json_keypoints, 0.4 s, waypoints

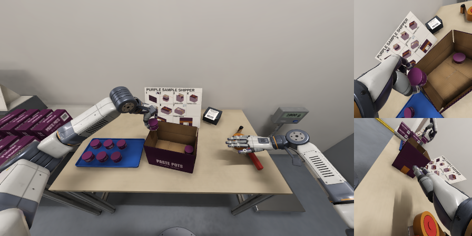R 463 -352 126, 8 27 -96, 28 92 28, 28, tips 56 104 75, 27 143 97, 4 150 106, -17 144 98, -39 120 88. L 563 128 260, -1 -1 -100, -91 41 0, 32, tips 15 -14 124, 15 -78 125, 6 -45 63, -10 -42 56, -22 -42 51. Base. Head 0 43. Camera 133 0 688, 73 0 -68, 0 -100 0
{"right": {"points": [453.9, -384.4, 241.1, 456.6, -374.5, 119.1, 469.9, -330.3, 132.5], "thumb": [55.5, 103.8, 74.7], "index": [27.1, 143.1, 96.8], "middle": [4.4, 150.5, 105.8], "ring": [-17.2, 144.4, 97.9], "little": [-39.0, 120.4, 88.5]}, "left": {"points": [564.4, 128.5, 379.7, 539.6, 138.5, 259.9, 587.3, 117.0, 259.6], "thumb": [14.9, -14.1, 124.2], "index": [15.2, -78.1, 125.3], "middle": [6.1, -44.7, 63.2], "ring": [-9.7, -42.0, 56.0], "little": [-22.0, -41.6, 50.9]}, "base": [0.0, 0.0, 0.000], "head": [0.000, 0.749]}

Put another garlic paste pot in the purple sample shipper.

{"right": {"points": [453.6, -384.9, 241.2, 456.4, -375.0, 119.2, 469.8, -330.5, 132.7], "thumb": [55.8, 104.0, 75.0], "index": [26.3, 142.6, 97.3], "middle": [4.8, 154.1, 101.1], "little": [-39.5, 122.7, 85.1]}, "left": {"points": [535.4, -3.3, 373.0, 517.2, 4.1, 253.2, 550.4, -11.7, 252.8], "thumb": [16.3, -32.1, 121.3], "index": [16.4, -60.2, 122.3], "middle": [6.1, -44.8, 63.1], "ring": [-10.1, -41.5, 56.6], "little": [-21.7, -41.6, 50.7]}, "base": [0.0, 0.1, 0.000], "head": [0.002, 0.749]}
